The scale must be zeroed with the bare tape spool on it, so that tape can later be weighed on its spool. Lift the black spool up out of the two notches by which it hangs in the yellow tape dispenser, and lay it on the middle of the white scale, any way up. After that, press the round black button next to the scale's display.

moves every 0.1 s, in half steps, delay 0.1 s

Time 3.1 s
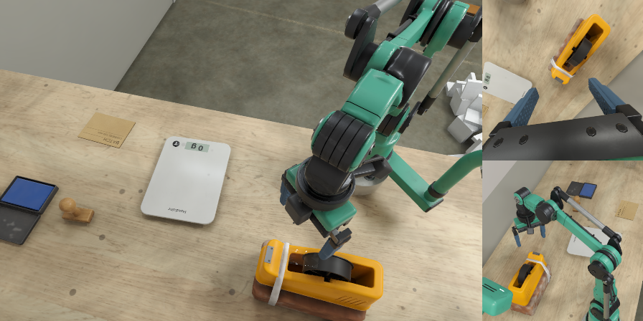C557 R520600289500600500550500414076

hold
R507502498500506500500
R518506492500518500500
R528510488500528500500
R532512487500532500500
R533514485500534500500
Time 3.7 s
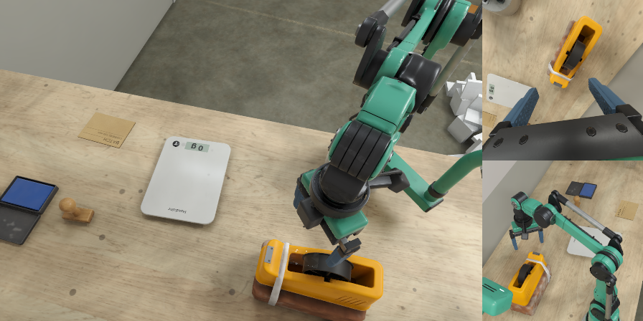C557 R525601287500600500537500407076

R533516485500536500500
R533520485500536500500
R533522485500536500500
R530524487500536500500
R528526488499536498500
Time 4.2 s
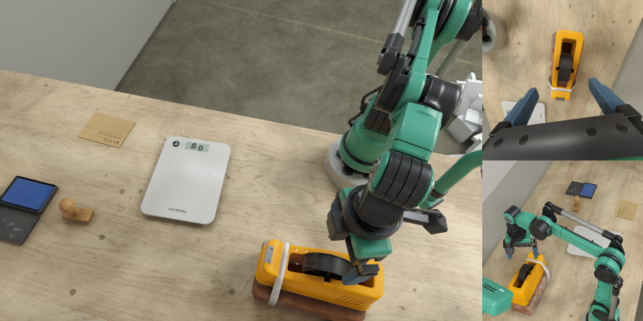C557 R533606284499600500503500400076

R523530491499534498500
R516530494500532500500
R509522496500522500500
R505514497
R500506498500502500500
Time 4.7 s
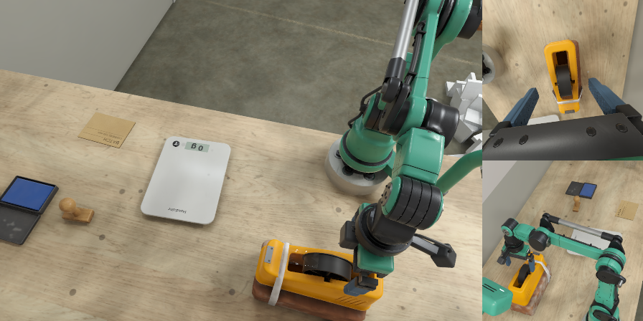C557 R538613282500600500477500403076

R500502500
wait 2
R498500500500500500478
R491506502
R484512504
R480526505500502500500
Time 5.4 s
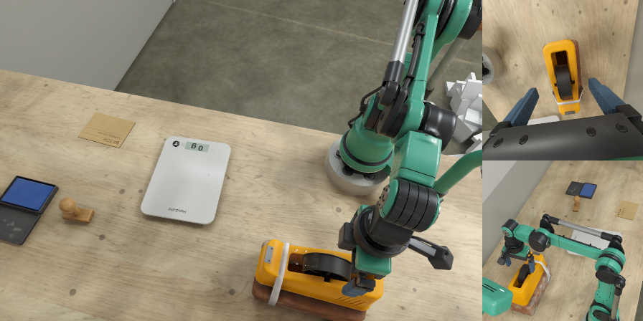C557 R537615282500600500476500403076

R478538505
R485538502500502500500
R494532500
R498522500
R498516500
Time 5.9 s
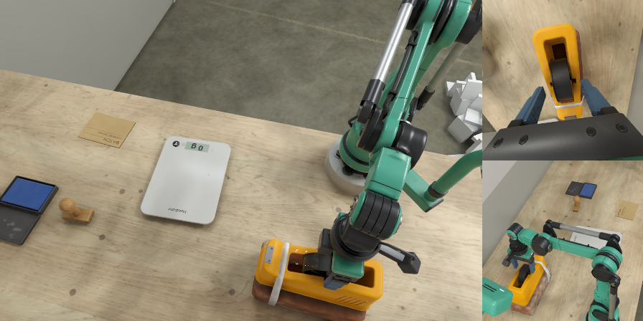C557 R533623283500600500475500403054

R500510500
hold
hold
R500500500500500500460
R500500500500500500460
R500500500500500500460
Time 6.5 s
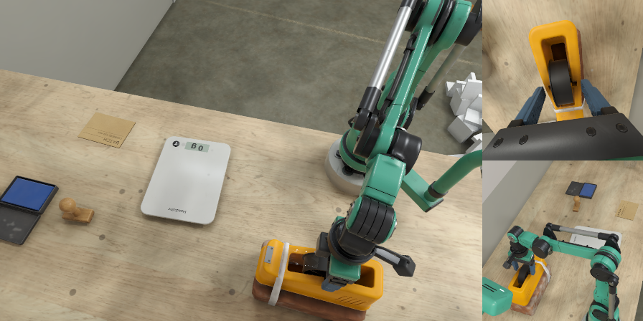C557 R533626283500600500475500403054

hold
R500500500500500500463
hold
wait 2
R500488500
R500474500
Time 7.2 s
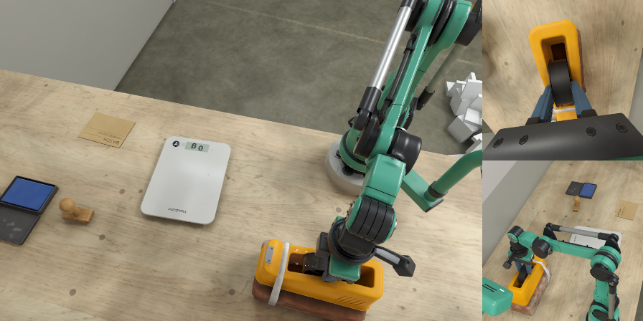C557 R533625283500600500475500403025

R500460500
R500448500
R500436500
R497430503
R476438521493500502500
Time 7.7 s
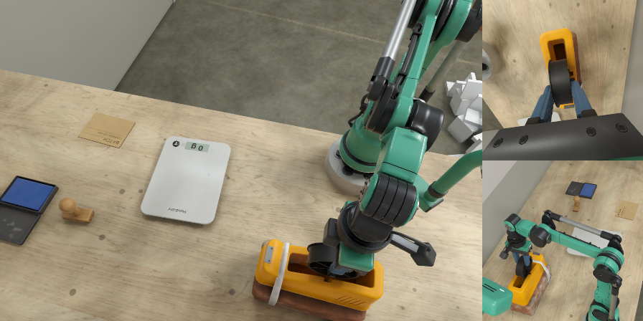C557 R533611283500600500475500403025

R453452540484500504500
R435474554482500506500
R427492562480500505500
R422506565480500505500
R422516565480500507500
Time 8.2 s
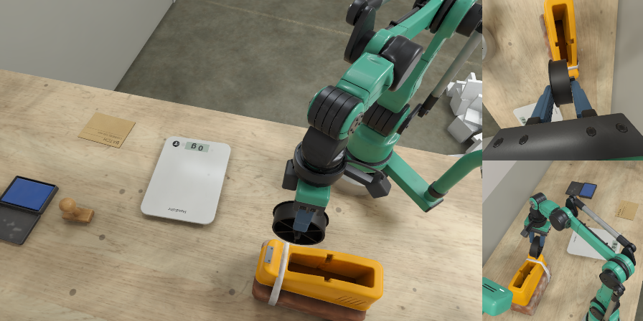C557 R518603296497599484475484404025

R424522564480500507500
R426526564480500505500
R427530562480500505500
R427536562480500507500
R427540562480500507500
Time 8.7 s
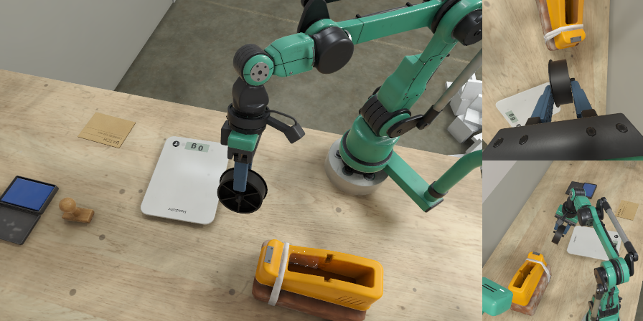C557 R497610313492593465477464410025

R429542561482502506500
R432546559482502506500
R432550559480500505500
R434554556480500505500
R439558553480500505500
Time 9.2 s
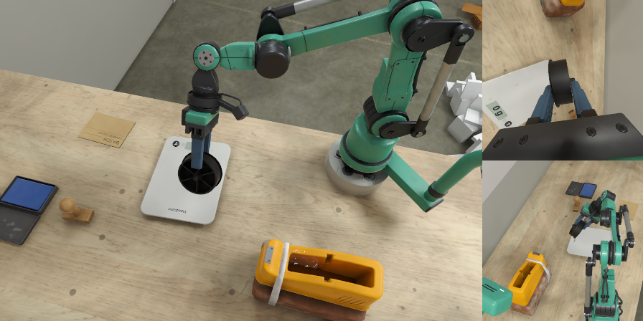C557 R478622329487584448479446418025

R448560545482500506500
R456562536484500506500
R471548524489500503500
R484534513493500502500
R495518505
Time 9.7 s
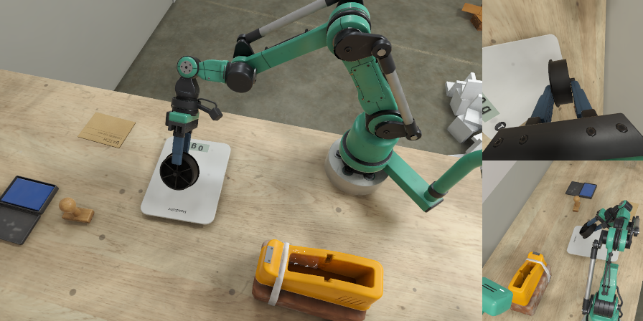C557 R466637339483575436481434427025

R500506502498500500500
R500500500
hold
R500502500
R500510500
R500520502
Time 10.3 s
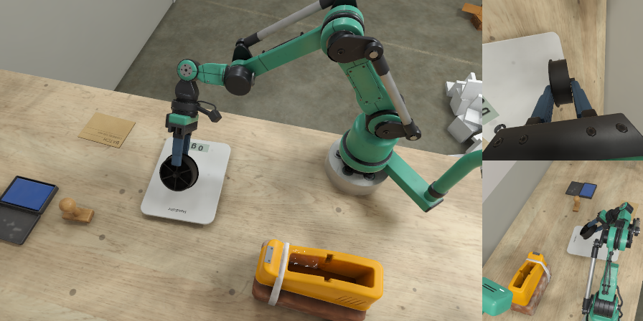C557 R466639339483574435482433428025

R500528502
R500530500
R500522500
R500514500
R500508500
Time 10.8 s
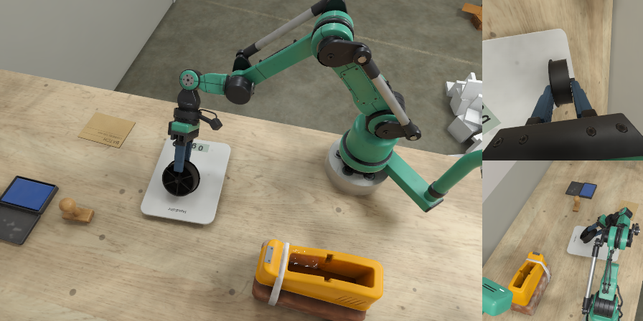C557 R466645340483574435482433428025

hold
hold
R498502500502500500540
R498502500502500500540
R500502500502502500540
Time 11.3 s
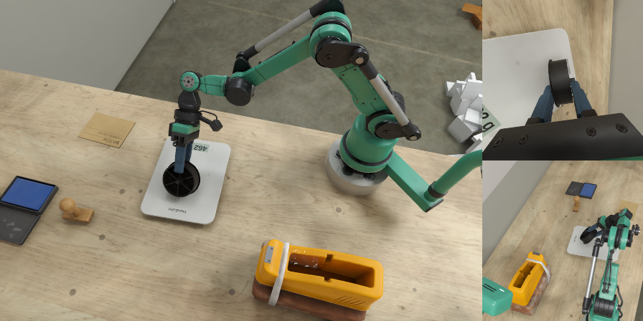C557 R466646340483574435482433428025

R500502500502502500540
R500502500500500498540
R500500500500500498523
R500500500500500500500
hold
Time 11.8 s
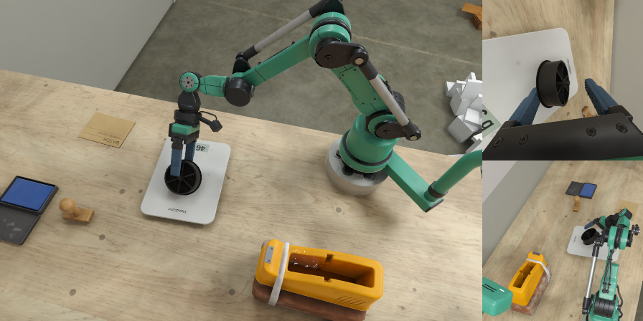C557 R466646340483574435481433428074

hold
hold
hold
hold
hold
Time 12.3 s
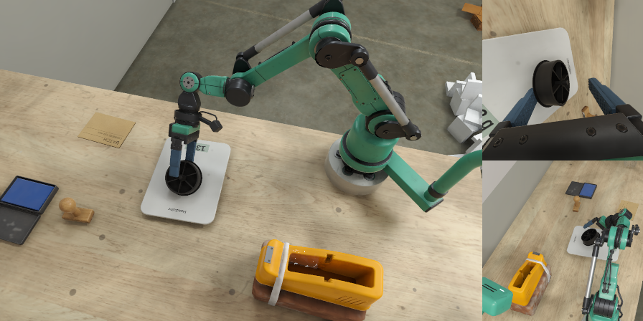C557 R466647340483574435481433428076

R500506506
R503514513
R505520514
R505520514
R507510522
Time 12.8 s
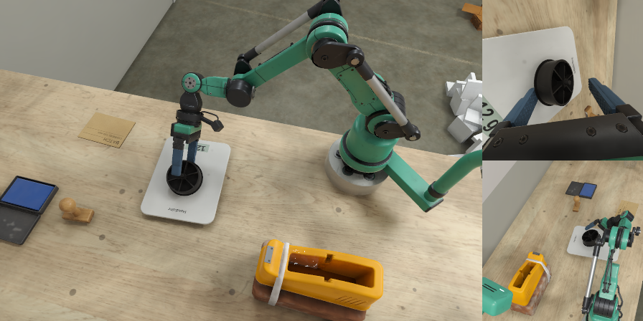C557 R466649342483574435481433428076

R506500533502500500500
R506486533511500499500
R501476529520500495500
R493476527527500492500
R489478528531500491460
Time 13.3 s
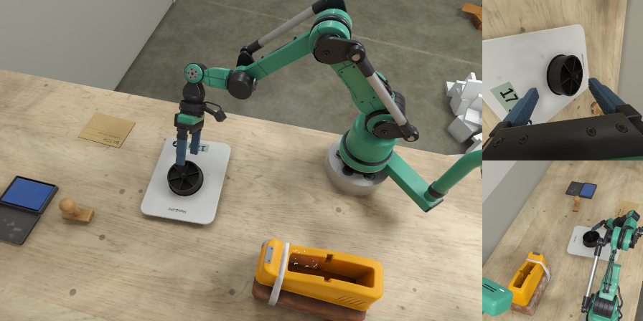C557 R467648349484579441480439423076

R484482531533500492460
R479486534535500490460
R477492535535500490500
R476498537533500492500
R476506537533500492500
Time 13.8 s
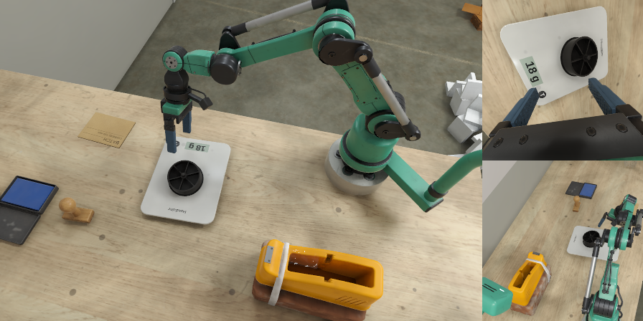C557 R463643358492595469476468408076

R477510535533500492460
R480514530531500493460
R486518523526500494477
R493516513516500496500
R497512503
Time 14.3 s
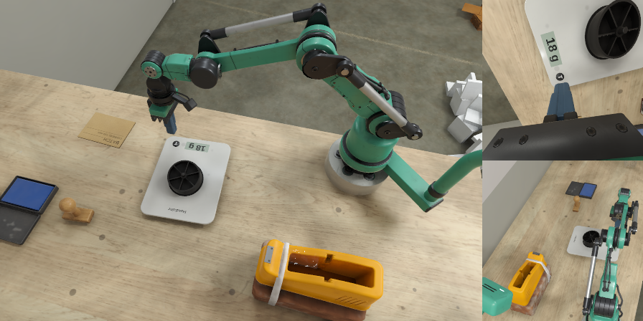C557 R457646367499600497475497403000

R500506500502500500500
hold
hold
R500512500
R500526500
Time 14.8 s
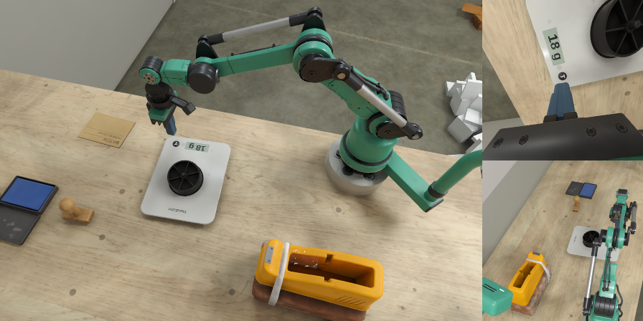C557 R457648367500600500475500403000

R500540500
R501548502
R501540502
R500526500
R500516500
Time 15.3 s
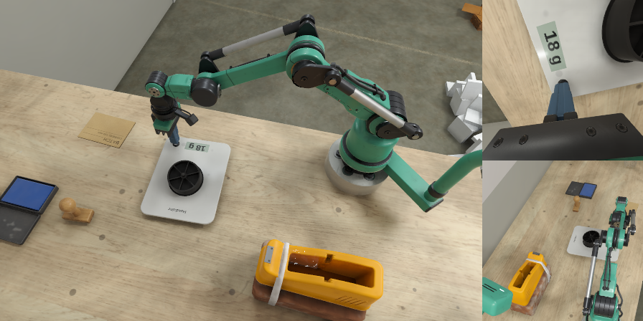C557 R457658368500600500475500403000

R500512500
R500508500
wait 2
R500494500
R502480499500500500540
R510458494500500500540
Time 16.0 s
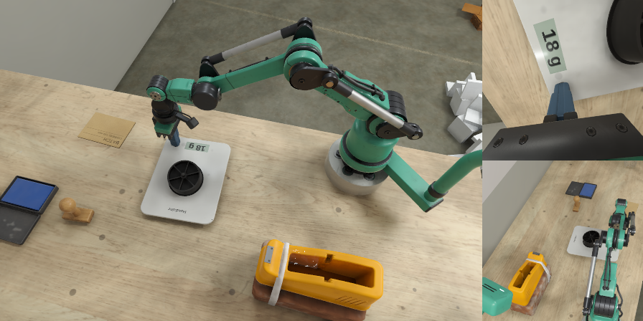C557 R457659368500600500475500403000

R517438490500500500540
R529426483500500500540
R537426476500500500540
R542434473500500500540
R541444475500500500540
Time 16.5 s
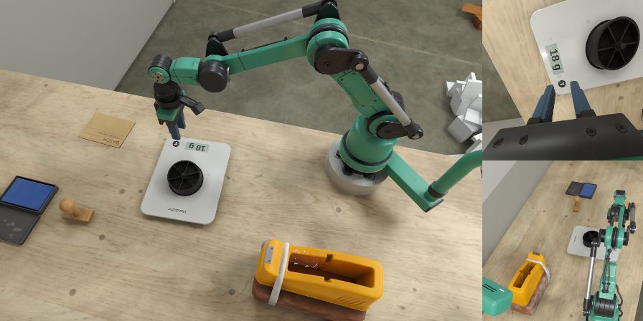C557 R463643364500600500475500403034

R529462483500500500523
R519476488
R510490494
hold
R500500500
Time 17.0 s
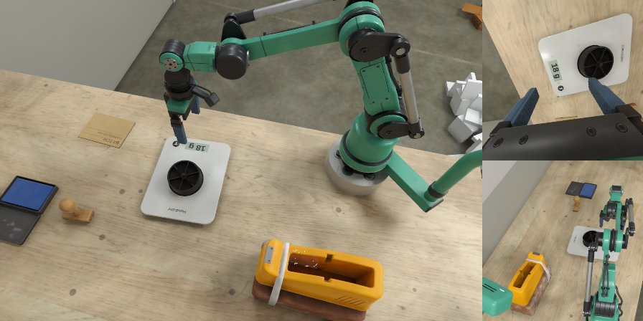C557 R470633360499600500475500403075

hold
hold
hold
hold
hold
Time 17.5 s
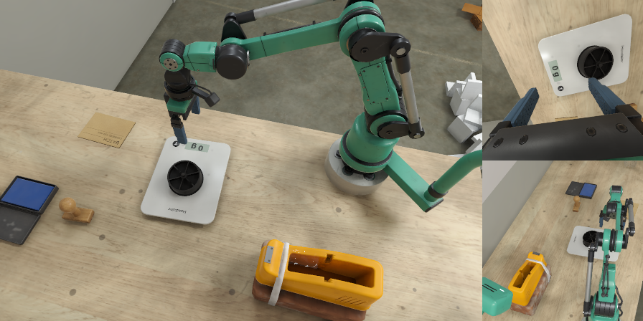C557 R470633360500600500475500403075

hold
hold
hold
hold
hold
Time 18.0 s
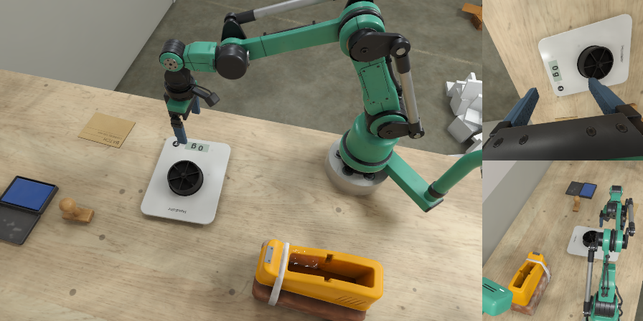C557 R470633360500600500475500403075

done
